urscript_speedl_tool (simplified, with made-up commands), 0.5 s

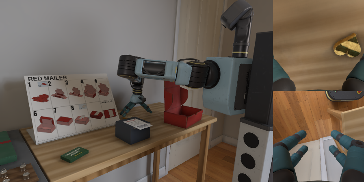R 605 220 1224, 0 100 0, -89 -1 -45, 48, tips 19 -32 131, 19 32 131, -19 31 131, -19 -32 131. L 13 346 1090, 0 100 0, -88 0 -48, 112, tips 18 95 113, 19 -94 113, -19 -95 113, -19 95 112. Base. Camera 361, 1 18 98, 100 -4 0

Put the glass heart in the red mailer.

right: speedl(in_tool([0.000, 0.000, 0.000, 0.00, 0.00, 0.00]), a=5)
right: rq_move(146)
right: set_thumb([0.000, 0.000, 0.000])
right: set_index([0.000, 0.000, 0.000])
right: set_middle([0.000, 0.000, 0.000])
right: set_ring([0.000, 0.000, 0.000])
left: speedl(in_tool([-0.003, 0.000, -0.036, 0.00, 0.00, 0.00]), a=5)
left: rq_move(0)
left: set_thumb([0.000, 0.000, 0.000])
left: set_index([0.000, 0.000, 0.000])
left: set_middle([0.000, 0.000, 0.000])
left: set_ring([0.000, 0.000, 0.000])
set_base([0.000, 0.000, 0.000])
